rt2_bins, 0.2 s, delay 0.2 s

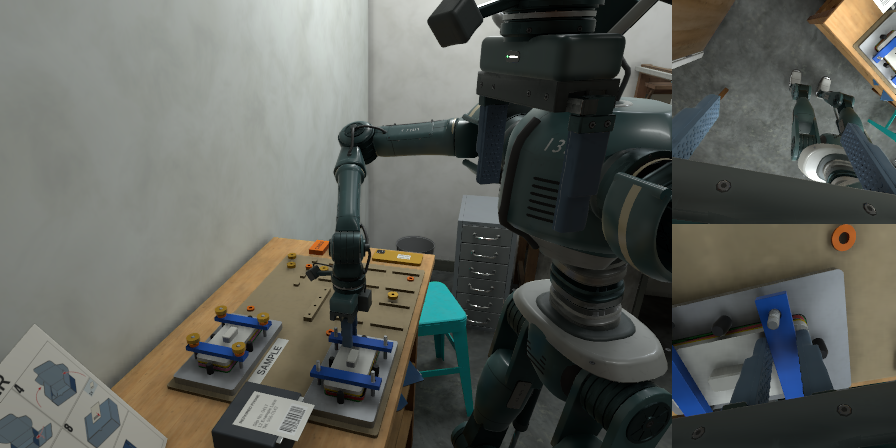R 396 -139 63, 0 1 -100, -47 -88 -1, 23. L 331 301 525, 0 0 -100, 0 -100 0, 110. Base. Camera 549 628 649, -16 -91 -39, -98 18 -3

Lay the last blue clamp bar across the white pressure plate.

0 128 128 129 128 128 128 167 128 128 128 128 128 128 0 128 128 128
